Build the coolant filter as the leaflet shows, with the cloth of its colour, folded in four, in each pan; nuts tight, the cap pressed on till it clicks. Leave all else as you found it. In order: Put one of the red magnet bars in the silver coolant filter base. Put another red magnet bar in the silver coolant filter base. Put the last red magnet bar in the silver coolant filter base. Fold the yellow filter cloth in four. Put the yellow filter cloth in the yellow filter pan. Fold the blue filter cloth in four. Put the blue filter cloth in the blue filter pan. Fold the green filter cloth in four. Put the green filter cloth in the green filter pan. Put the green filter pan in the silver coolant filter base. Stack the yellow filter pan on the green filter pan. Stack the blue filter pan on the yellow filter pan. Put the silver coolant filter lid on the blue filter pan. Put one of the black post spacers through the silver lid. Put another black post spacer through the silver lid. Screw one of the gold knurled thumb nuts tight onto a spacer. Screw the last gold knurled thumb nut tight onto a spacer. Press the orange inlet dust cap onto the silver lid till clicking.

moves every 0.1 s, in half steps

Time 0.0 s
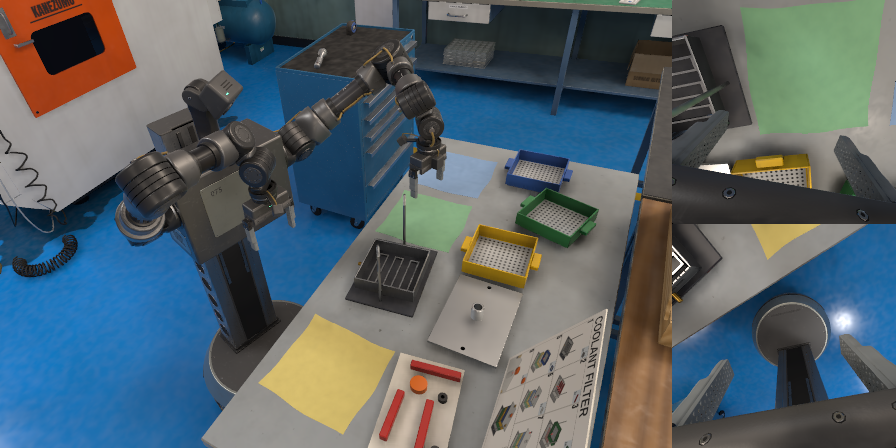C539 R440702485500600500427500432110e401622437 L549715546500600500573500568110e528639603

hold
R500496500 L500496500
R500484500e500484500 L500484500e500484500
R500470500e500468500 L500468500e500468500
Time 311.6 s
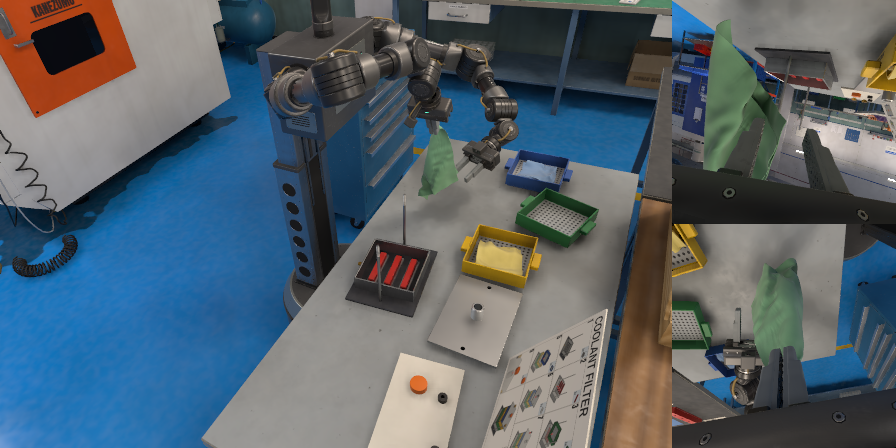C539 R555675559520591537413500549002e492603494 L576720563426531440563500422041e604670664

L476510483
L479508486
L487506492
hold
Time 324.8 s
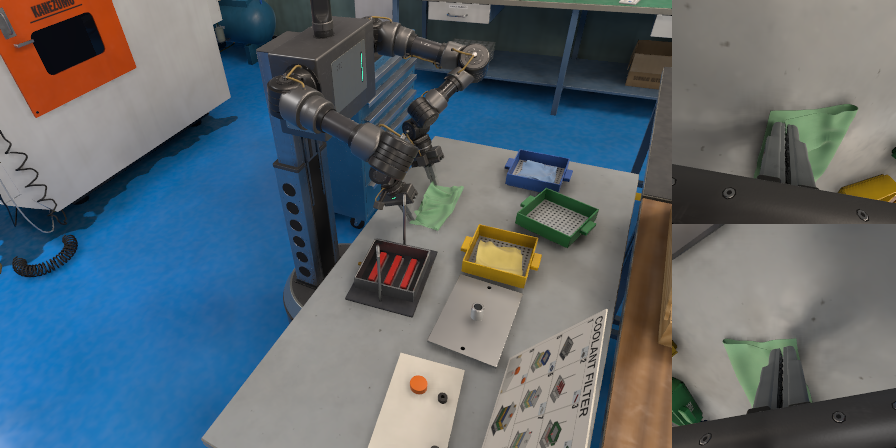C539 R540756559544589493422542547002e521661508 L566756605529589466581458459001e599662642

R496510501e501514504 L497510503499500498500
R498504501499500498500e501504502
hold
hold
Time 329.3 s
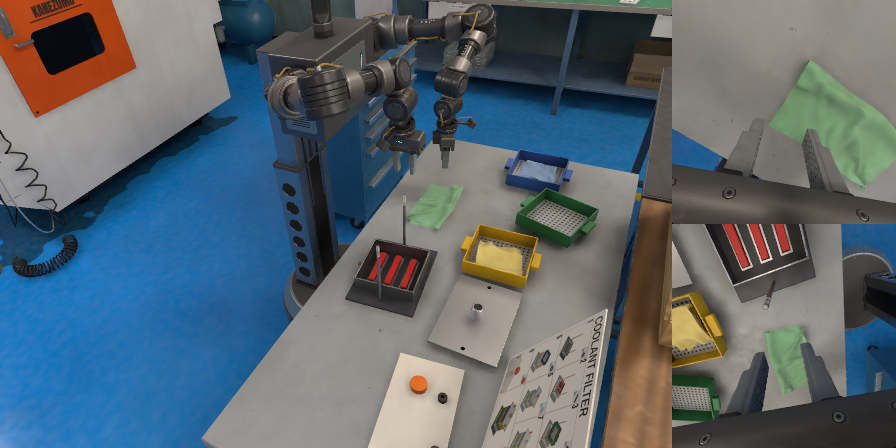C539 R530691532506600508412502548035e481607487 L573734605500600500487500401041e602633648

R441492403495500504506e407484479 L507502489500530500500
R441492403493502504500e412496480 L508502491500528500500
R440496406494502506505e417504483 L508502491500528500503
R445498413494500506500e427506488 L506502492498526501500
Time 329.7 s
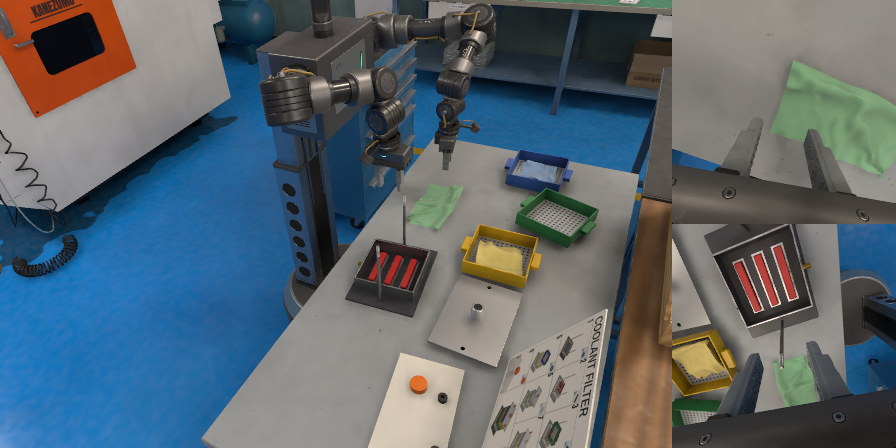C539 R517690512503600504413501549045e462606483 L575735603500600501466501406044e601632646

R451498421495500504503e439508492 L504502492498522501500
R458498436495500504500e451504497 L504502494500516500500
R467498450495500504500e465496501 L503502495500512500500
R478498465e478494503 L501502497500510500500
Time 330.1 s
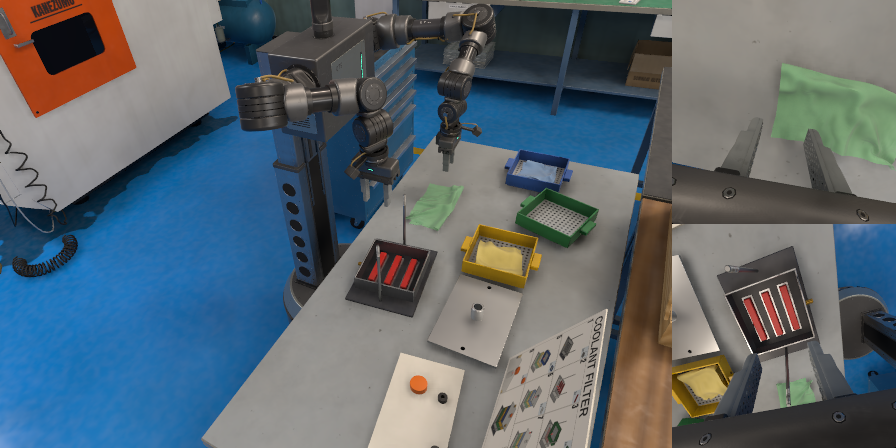C539 R508689498501600502413500549048e450607482 L575735602500600500454500411044e601632646

R488498476496500501500 L502500499
R494500489 L502500499
hold
L500500500500502500500
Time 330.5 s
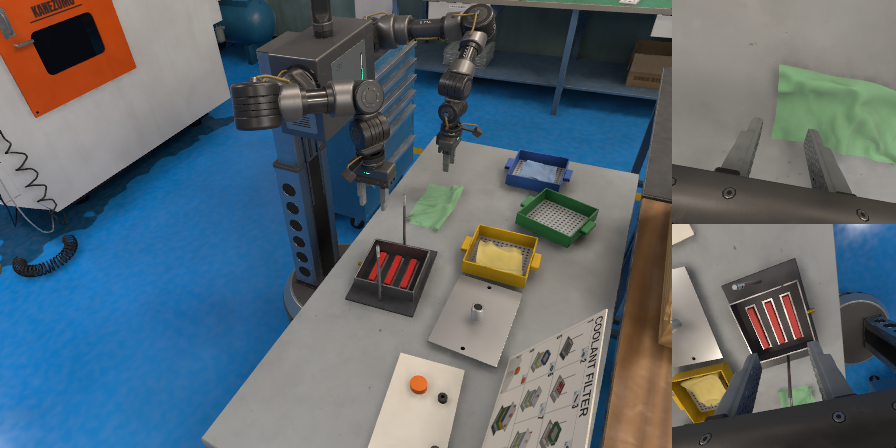C539 R507689495500600500413500548048e448607482 L576735601500600500452500412044e601632646

hold
hold
L498516501496502501500
L497534499494504502500
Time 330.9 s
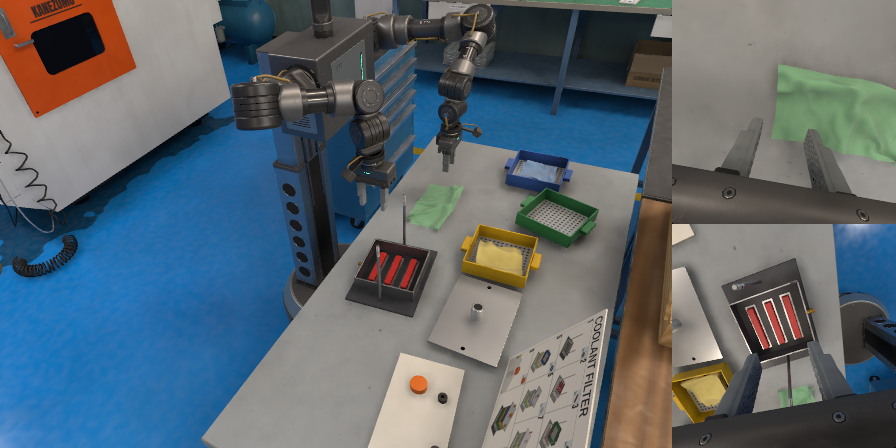C539 R507689495500600500413500549048e449607482 L575736601499600499451499413044e601633646

L495548497495506504500
L497554497495508504500
L496556499495506504500
L497554497494504502500
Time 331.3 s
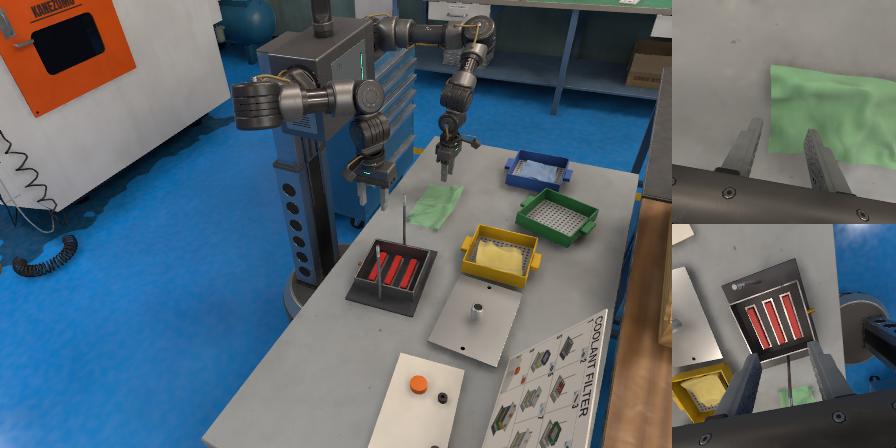C539 R507689495500600500413500549048e449607482 L575746601497600496447495415044e602643647

L497546499e500532500
L500538500498502501500
L500524500
L498516501
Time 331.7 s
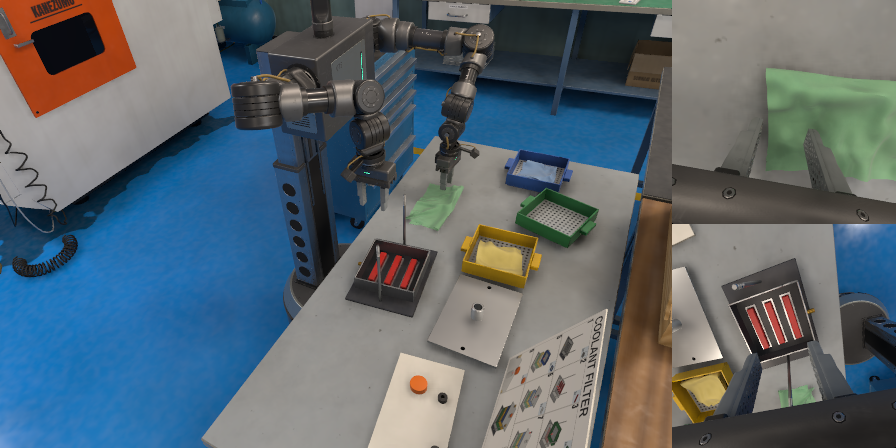C539 R507689495500600500413500549048e449607482 L574755601496600494446493416044e602649647

L500510500
L500510500
L500512500
L498510501
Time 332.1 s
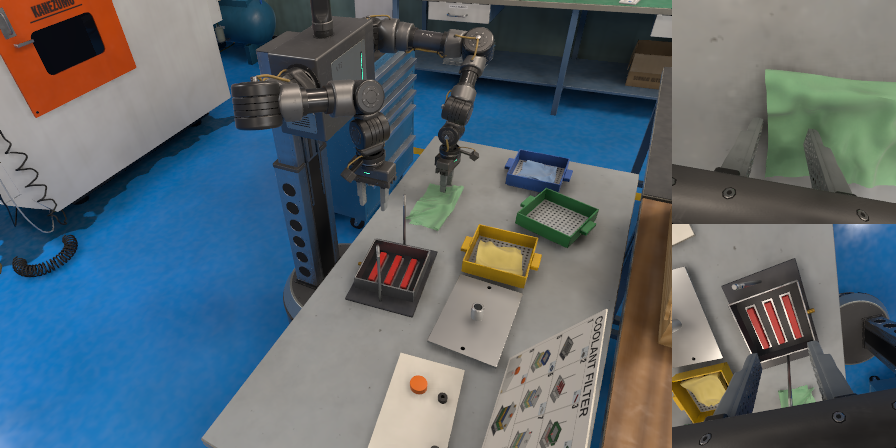C539 R507689495500600500413500549048e449607482 L574758601496600494445493416044e602651646

L500506500
L500502500
hold
hold
L497500499500500500496
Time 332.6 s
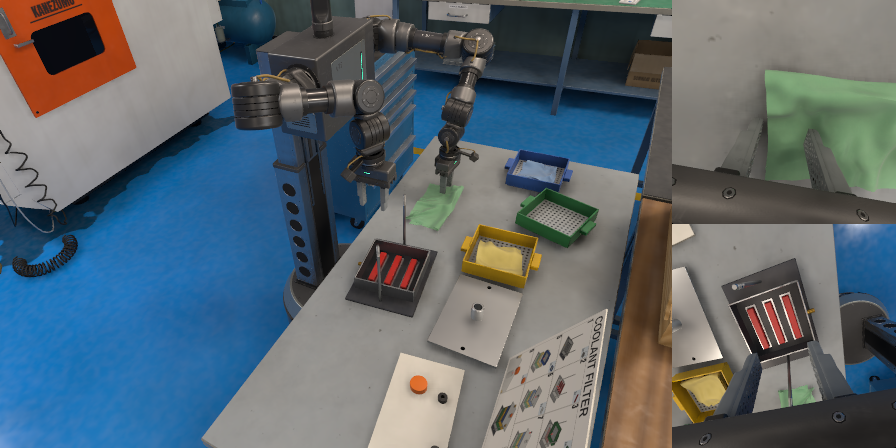C539 R507689495500600500413500549048e449607482 L574759601496600494446493416044e602651646

L497500497498500501491
L496500495
L496500495498500501487
L496500495498500501500
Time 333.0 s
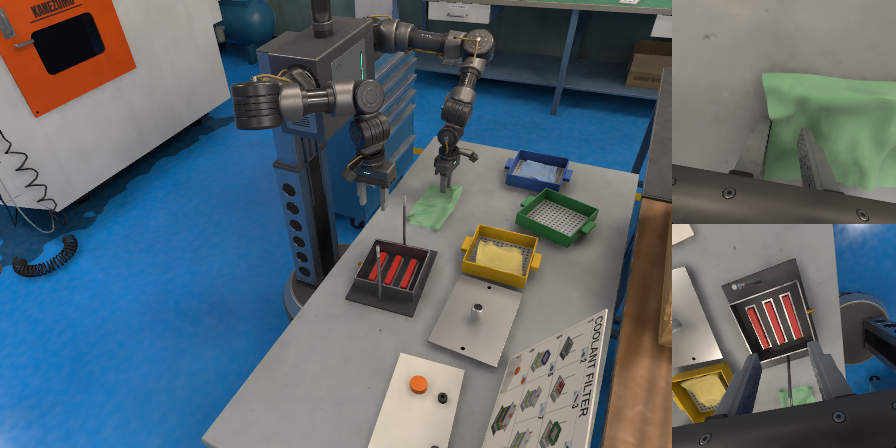C539 R507689495500600500413500549048e449607482 L574759600496600494446492416030e602652646

L496500495498500501494
L496500495499500503500
L498500494497500503494
L498500494
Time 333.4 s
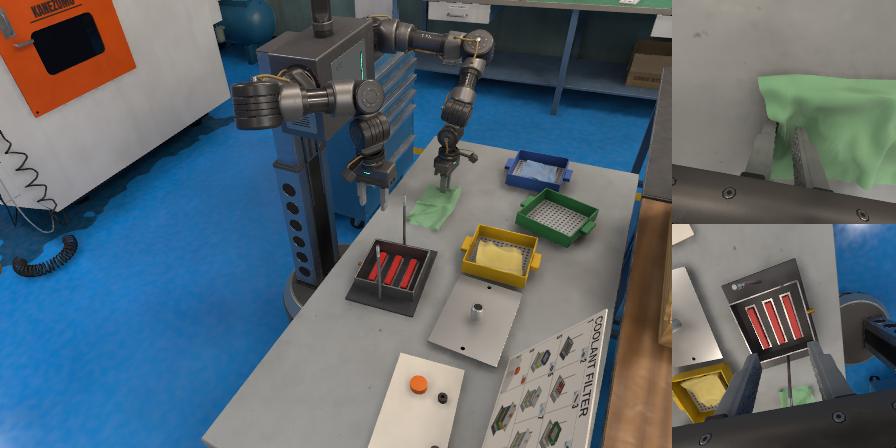C539 R507689495500600500413500549048e449607482 L573759599494600492446490417018e602652646

L496500495496500501495
L494500494
L496500495498500501493
L496500495498500501493
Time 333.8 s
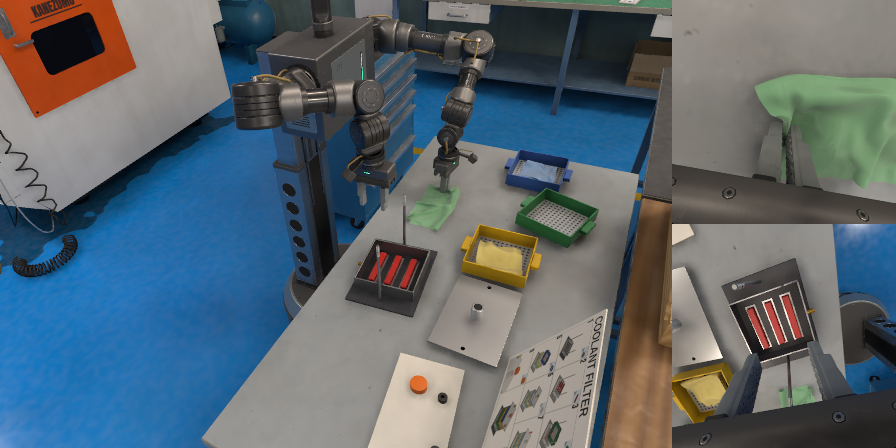C539 R507689495500600500413500549048e449607482 L572759598494599490446488417006e602653647

L496500495
hold
hold
hold
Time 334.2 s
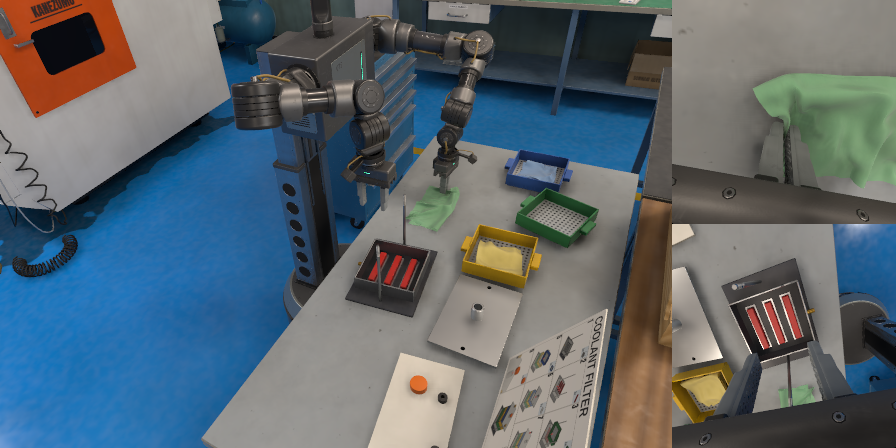C539 R507689495500600500413500549048e449607482 L572759597494599489446488417004e602653646

L499488498504500499500
L499476496507500496500
L498470494507500496500
L496470495507500496500
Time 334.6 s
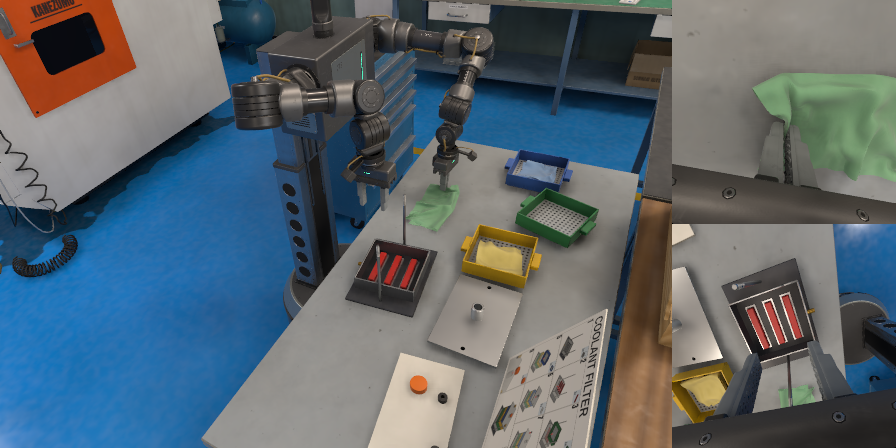C539 R507689495500600500413500549048e449607482 L572755596496600493446492416004e601649643

L497470497509500495500
L499470496509500495500
L499472496507500496500
L499474496505500496500
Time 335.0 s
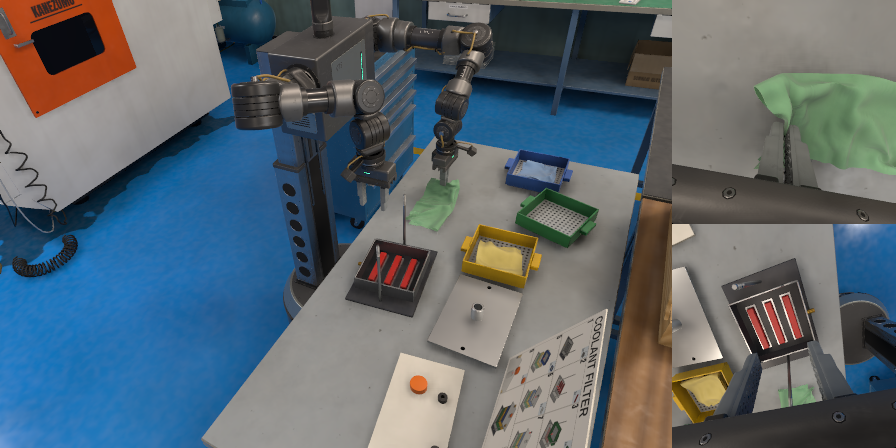C539 R507689495500600500413500549048e449607482 L571749595499600498446498416004e599644639

L497484499503500497500
hold
hold
L502500499
